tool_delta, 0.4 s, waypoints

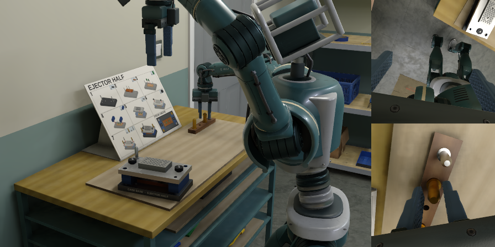R 84 657 1938, 0 100 0, 100 0 -3, 28. L -62 217 1094, 0 100 0, 27 0 96, 110. Base. Camera 713, 0 34 94, 100 0 0

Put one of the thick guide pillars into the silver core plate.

R500500505500500500500 L500500501 B500500500
